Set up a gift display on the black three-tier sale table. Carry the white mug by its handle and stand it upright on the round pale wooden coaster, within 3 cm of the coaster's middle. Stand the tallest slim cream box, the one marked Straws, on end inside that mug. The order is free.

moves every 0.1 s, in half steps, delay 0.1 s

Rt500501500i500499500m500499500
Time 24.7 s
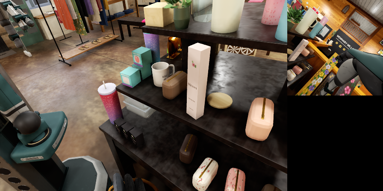C537 R423522355543588478574452453096t515488623i521606624m504606625e321551409

R512508497504502498500t500505501i500495501m500495500
R532520493510502494500i500493501
R556534490517504489500t500505501m500495500
R577544487522506484500t500505501m500499500
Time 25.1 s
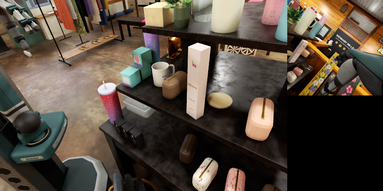C537 R427524355545587482572452450093t515493624i521599625m504602625e321551408

R590552486525508483500t500511502i500495501m500498500
R595556489529508481500t500503500i500498500
R597558494529506481500t500498499i500501500m500498500
R598558496529506481500t500495499
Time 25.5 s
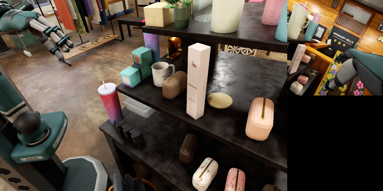C537 R444534353553584494565455439082t515500625i521595626m504600625e327550405

R599556498530506483500
R598556500530506483500
R598556507530506483500
R597558509530506483500
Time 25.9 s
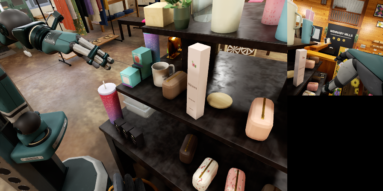C537 R467547353564576511556463425088t515495624i521598626m504599625e337549400

R598558511530504483500
R598556511528504484500
R598556516529504486500
R596556518531504485500
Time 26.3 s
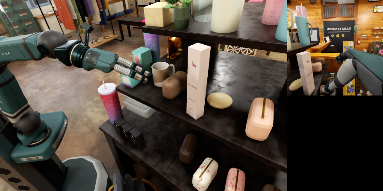C537 R489559356572565524550475417088t515495624i521598626m504599625e351551395

R596556523531504487500
R594554524530504488500
R588552524528504488500
R574544521524502490500
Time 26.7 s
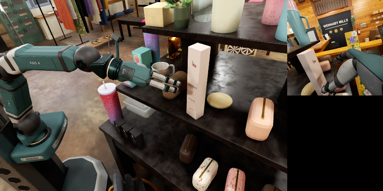C537 R509570361578552535546490412088t515495624i521598626m504599625e367555391

R558532519518502492500
R542524513515502494500
R525514507
R509506505503500497500
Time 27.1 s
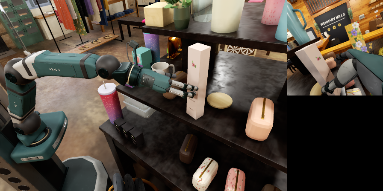C537 R521576365581543540544500410088t515495624i521598626m504599625e378561390

hold
hold
R499498498
hold
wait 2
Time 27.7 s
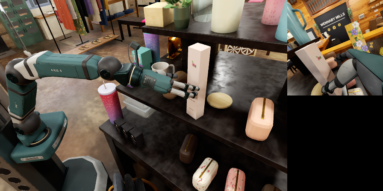C537 R521577365581542540544500410088t515495624i521598626m504599625e378561390

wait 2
R500502500e500494500
Re500488500
Re500482500
Re500478500
Re502474499
